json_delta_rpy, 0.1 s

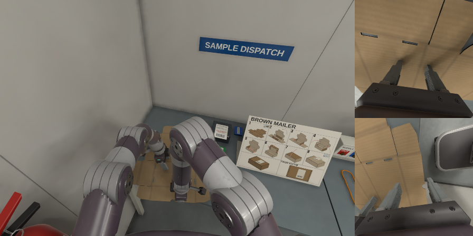R 358 1 65, 20 0 -98, -98 0 -20, 67. L 542 90 18, 0 -24 -97, 100 -1 0, 60. Base. Camera 22 4 877, 72 3 -69, 4 -100 0

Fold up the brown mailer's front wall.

{"right": {"position": {"x": -2.1, "y": 1.9, "z": -14.0}, "rotation": {"roll": 0.2, "pitch": -3.0, "yaw": -0.5}}, "left": {"position": {"x": -0.3, "y": 0.0, "z": -0.8}}}
